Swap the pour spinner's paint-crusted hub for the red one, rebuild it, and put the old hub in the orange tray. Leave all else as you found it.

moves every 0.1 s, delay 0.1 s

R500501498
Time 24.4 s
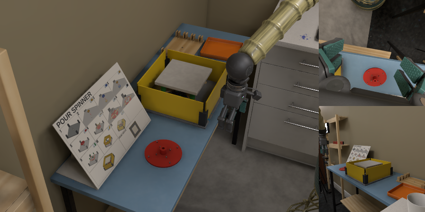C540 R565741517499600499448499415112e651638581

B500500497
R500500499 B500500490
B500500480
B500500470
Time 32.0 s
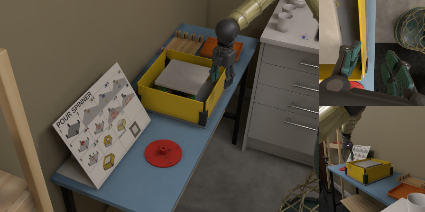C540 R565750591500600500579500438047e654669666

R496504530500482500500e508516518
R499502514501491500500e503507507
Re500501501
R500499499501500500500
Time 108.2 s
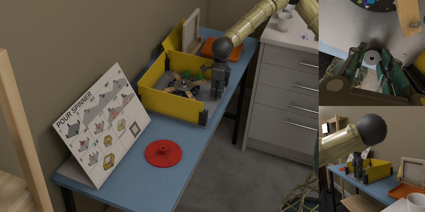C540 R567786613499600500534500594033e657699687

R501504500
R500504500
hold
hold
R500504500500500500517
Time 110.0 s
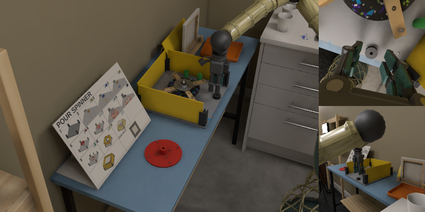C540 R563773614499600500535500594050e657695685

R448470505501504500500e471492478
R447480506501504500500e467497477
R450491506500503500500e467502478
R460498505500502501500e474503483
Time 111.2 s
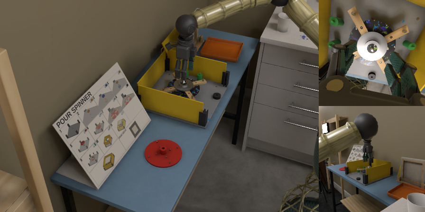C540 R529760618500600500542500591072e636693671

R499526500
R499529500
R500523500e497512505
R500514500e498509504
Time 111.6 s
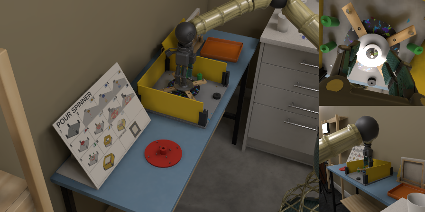C540 R528770619500600500542500591060e635696671

R500506500
hold
R500500499500500500460
R500500499500500500460
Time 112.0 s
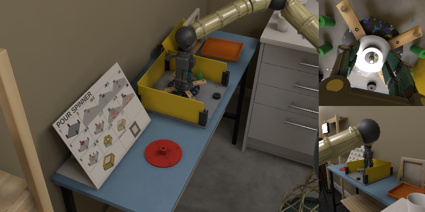C540 R528773619500600500542500591060e634698672

R500500499500500500460
R500499499500500500490
R500499499500500500490
R500499500500500500490
hold
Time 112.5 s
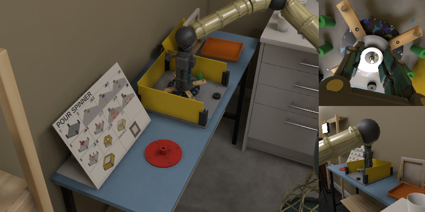C540 R528773619500600500542500591043e634698672

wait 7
R501491500
R501483500
R500474499
R501471498
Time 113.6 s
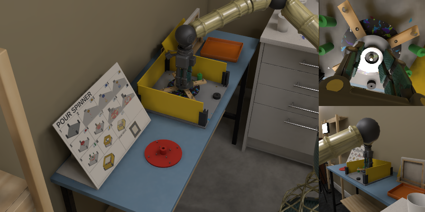C540 R529770619500600500542500591043e635697672

R505478495
R511489492e507496503
R522496483e510497506
R534499475e514493507
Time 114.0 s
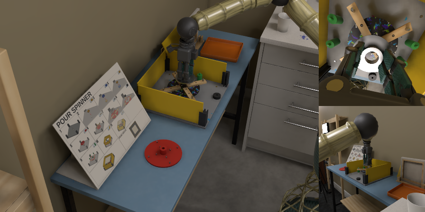C540 R532762616499600500542500591043e638692672

R541499469e517489506
R542502468e515491505
R534512474
R525523481
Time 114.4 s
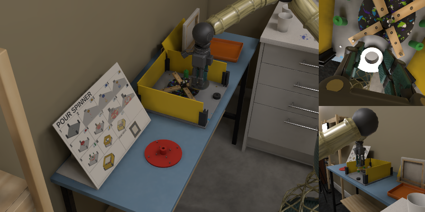C540 R547762605499600501542500591043e644689674

R514533490
R505539496e493516505
R501538499e491518505
R500533500e492515503
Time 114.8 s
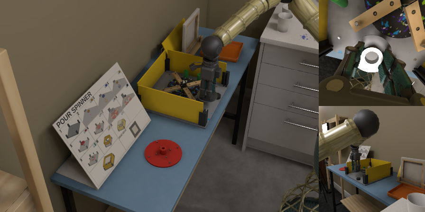C540 R554776600500600500542500591043e643692675

R500521500
R500510499
R500503499
hold
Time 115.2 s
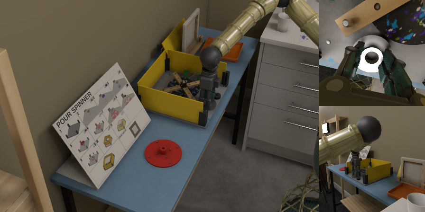C540 R554787600500600500542500591043e640697676

hold
R500500500500500500519
hold
hold
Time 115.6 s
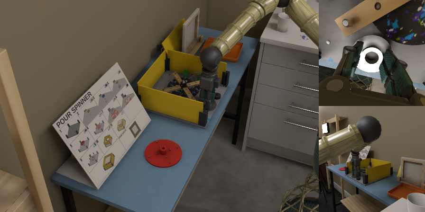C540 R554787600500600500542500591057e640697676

hold
hold
hold
R501492500
R501482500
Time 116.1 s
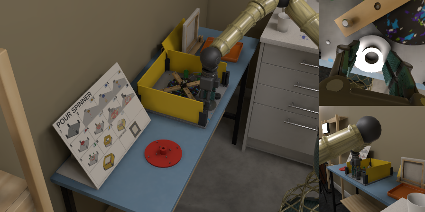C540 R554787600500600500542500591062e640697676

R500468499
R499460499e509485498
R496459500500504500500e507486497
R492465502500509500500e504486494
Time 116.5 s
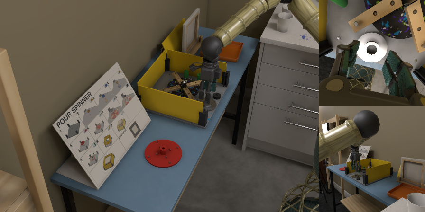C540 R553772600499600500543500590062e643692675

R482477504500520500500e497487489
R472489506500531500486e489490485
R466497508500537500500e484492482
R465499509500538500500e483493481
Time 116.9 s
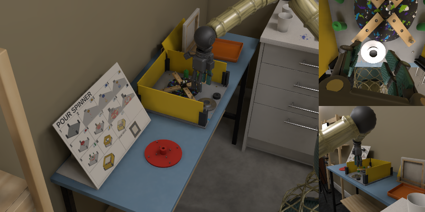C540 R544764602500600500572501570048e642686671

R472499507500531500500e486495484
R481500505501522501500e490496489
R491500502501511501500
R497500500
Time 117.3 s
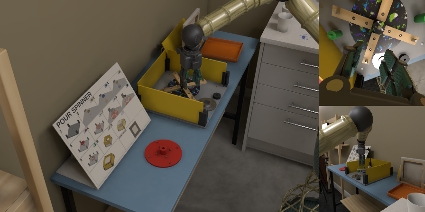C540 R534764605500600500594500535048e636684664

R500500499500500500500
hold
R500501500500500500488
R500507499
R501515499
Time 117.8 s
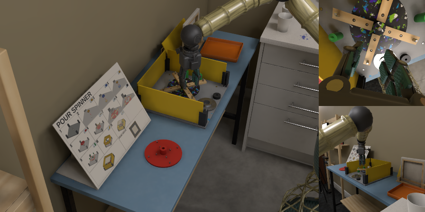C540 R533764605500600500594500534045e636684664

R501524499
R500528499
R500523499e495510502
R500513500e497508503
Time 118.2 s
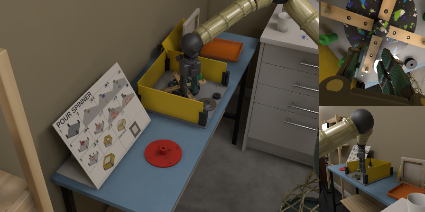C540 R533775605500600500594500534036e634687664

R500505500
hold
hold
R500500499500501500464
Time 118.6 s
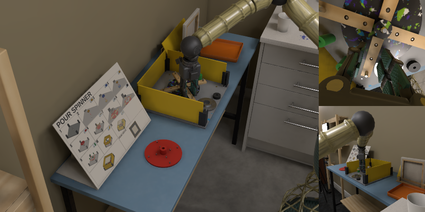C540 R533777605500600500594500534036e633689665

hold
hold
hold
hold
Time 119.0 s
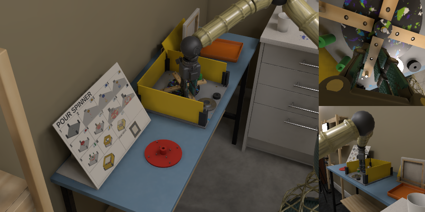C540 R533777605500600500594500533021e633689665

hold
R500491500
R500482500
R501470498
R499462495e506487495
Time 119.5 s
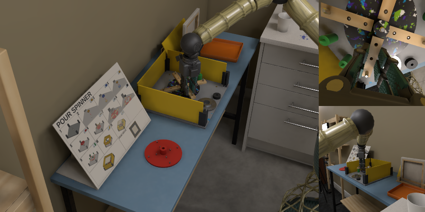C540 R534772605500600500594500533021e634687665

R496460483500499500500e499486488
R492466469e490485478
R488477454501499500500e481487469
R486488444e474492464
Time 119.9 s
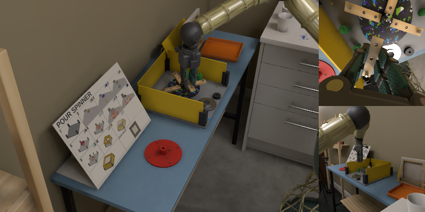C540 R531756596500600500594501534021e633681659

R485497440500499500500e471496461
R485500441e472498461
R485501441500499501500e472500460
R485503440500498501500e472502458
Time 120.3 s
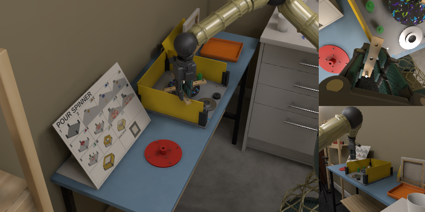C540 R524755570500600500593500536021e621678642

R485513441e472507458
R485523442499499500500e471513458
R485532441e470518456
R485537441500499501500e471521455
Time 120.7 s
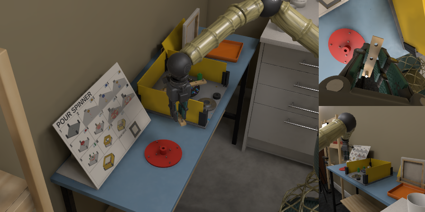C540 R518761545500600500593500537021e608681624

R486540442500499501500e473524454
R486538445e476525455
R489530457499499501500
R492521470
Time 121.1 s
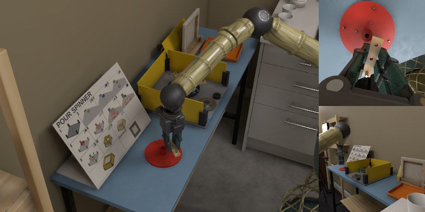C540 R511777520500600500592499539021e596691603

R496510486
hold
hold
hold
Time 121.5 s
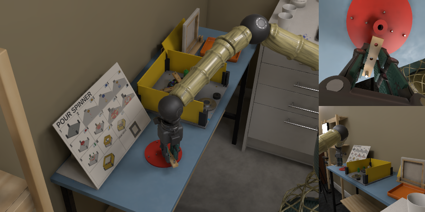C540 R510781515499600500592501539021e593695596

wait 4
R500501500
hold
hold
hold
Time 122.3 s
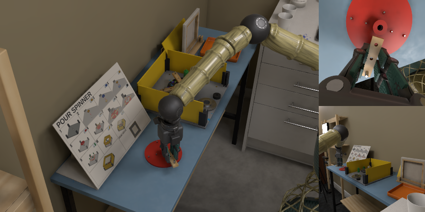C540 R510782515499600500592501539021e593695596

R500505500
R499511501
R499515501
R499515500
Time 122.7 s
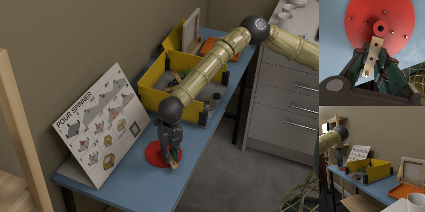C540 R509786515500600500592500539021e592697596

R500512499
R500507500
R500503500
hold
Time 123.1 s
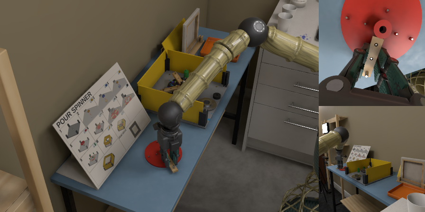C540 R509789515499600500592501539021e592699596

hold
R500501500501500500517
Re500502501
hold
hold
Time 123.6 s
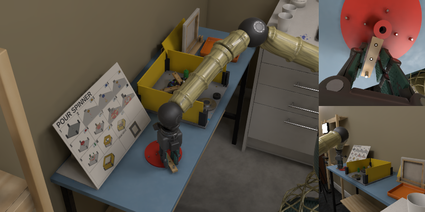C540 R509790515499600501592500539039e592699595

hold
hold
hold
R500493500
R501485501
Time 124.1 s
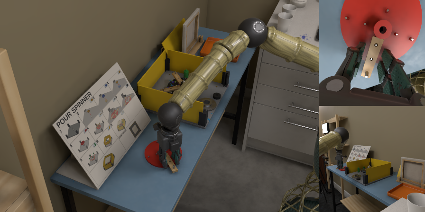C540 R509790515499600501592500539039e592699596

R501475506
R502469514
R503464529e513483527
R505463543
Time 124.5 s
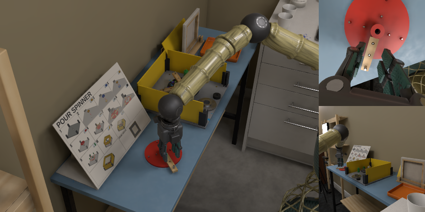C540 R510778519499600501592500539039e596692601

R506463554499501500500
R507465556e523481543
R507467556500501499500e522485541
R506471557501501499510e522488539
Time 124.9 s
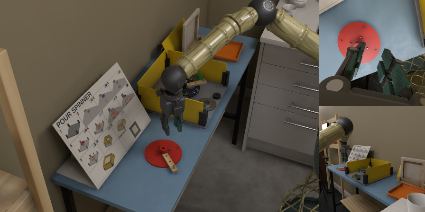C540 R512764539499600500592501538039e603685615

R505480556e521492537
R506490556e520497537
R506497557500501499500e520500537
R506500557e521502536
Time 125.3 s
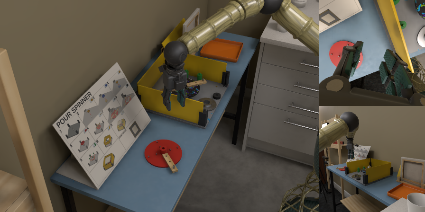C540 R515755564499600500593501538049e613682632

R507500556e521503534
R506499556500501500500e521503532
R506500556e521504532
R507503556e520506530
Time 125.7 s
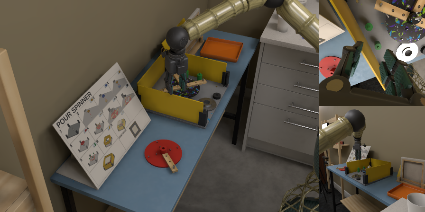C540 R518755589499600500593501536049e622683648

R506507556501501500500e519508529
R506511557e518510528
R506514556e518512527
R506516553500501500500e516513525
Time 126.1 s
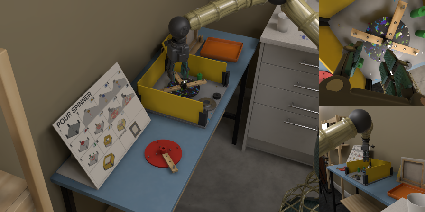C540 R522759616499600500594501535048e633688664

R505513542e512510519
R503508527e508506511
R501503512e503503504
hold
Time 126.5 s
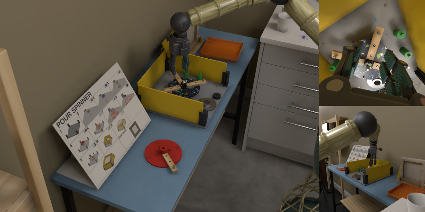C540 R523764632499600499594501534049e637691670

hold
hold
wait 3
R500500498
hold
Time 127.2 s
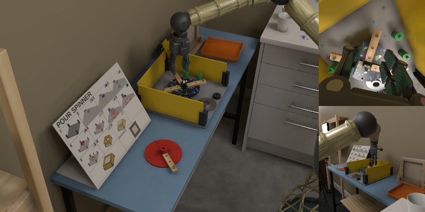C540 R523764632499600500594501534049e637691670

hold
R500499500
R500500500500500500488
R501507500
R501515500
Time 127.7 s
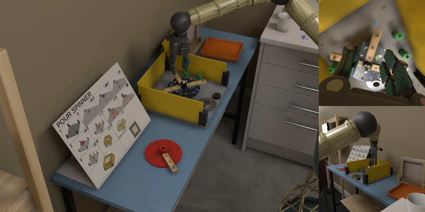C540 R523764632499600500594501534045e637691670

R500523501
R500527501e495512504
R500522500e496511504
R500513499
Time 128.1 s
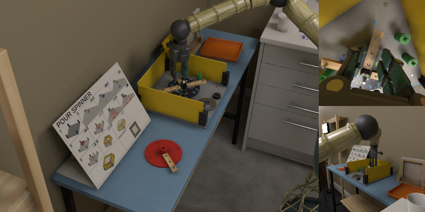C540 R524775633499600500594501534037e635695671

R500505499
hold
hold
R500499499500500500464
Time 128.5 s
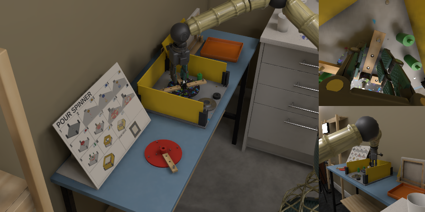C540 R524777633499600500594501534037e635696671

hold
hold
hold
R500500500
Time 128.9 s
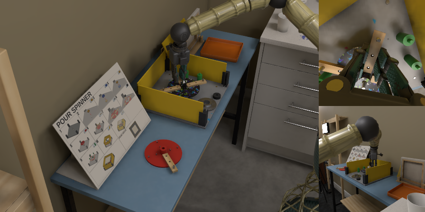C540 R524776633499600500594501534021e635696671

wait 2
R500492500
R500482500
R501470499
R501461498e504487495
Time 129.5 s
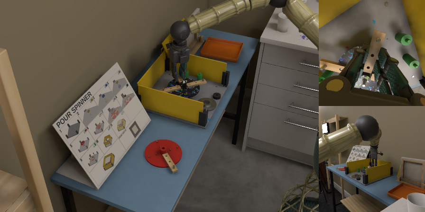C540 R523773633499600500594501534021e636694671

R499460494e502487493
R496465488e497487489
R492477472e489489483
R488488457500499499500e481492477
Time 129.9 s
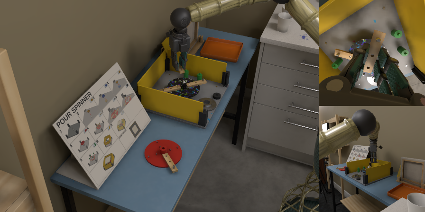C540 R523756629499600500594501534021e635687666

R486496447e475494472
R485500443500499500500e474496470
R485500442e474497468
R484500443500499501500e474498466
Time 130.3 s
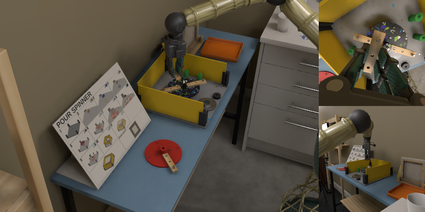C540 R517754609500600500594500535021e627685656

R484500443e474499465
R484500442500499500500e475500463
R485500442e475501461
R485501443500499500500e476503460
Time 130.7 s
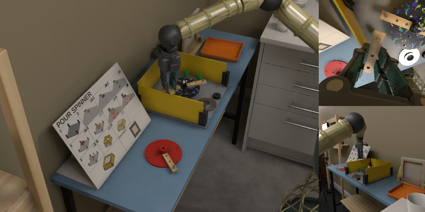C540 R510754584500600500593500537021e615685640

R484507443e477506460
R484515443499499501500e476510460
R485528444e476516461
R486538449500499501500e476521463
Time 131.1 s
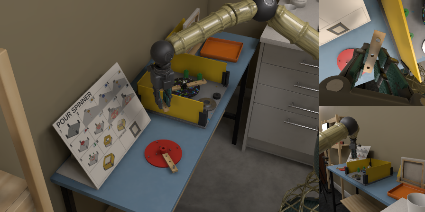C540 R503757559500600500593500538021e604687622

R490543463e480523474
R494542477
R497533491
R499522498
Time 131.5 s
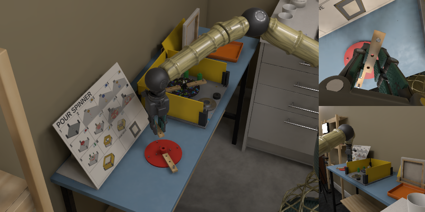C540 R498775542500600500592500539021e595697610

R500511501
hold
hold
hold
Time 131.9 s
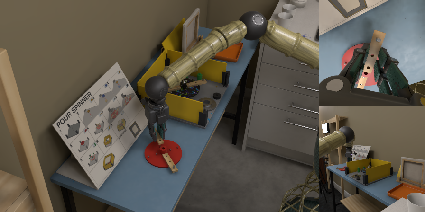C540 R498781542499600500592501539021e594699609

hold
hold
R501500500
hold
R500500501
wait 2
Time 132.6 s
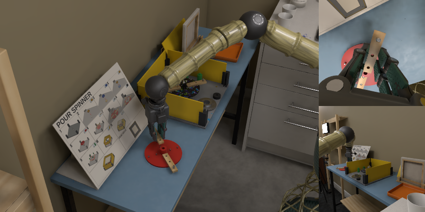C540 R498781542499600500592501539021e594699610

hold
R501505498500499500500
R501512498
R500517498
R500518499
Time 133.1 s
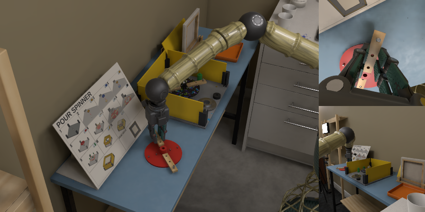C540 R498784542499600500592501539021e594700610

R500513500e497510503
R500507500e498507503
R500503500e499503501
hold
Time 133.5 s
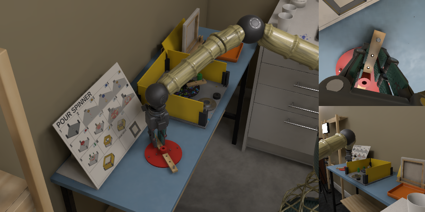C540 R498789542499600500592501539021e593703610

hold
hold
R500500500500500500516
hold
hold
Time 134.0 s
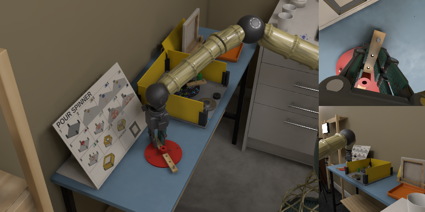C540 R498789541499600500592501539025e593703610

R500500500
hold
hold
R501492500
R501483500
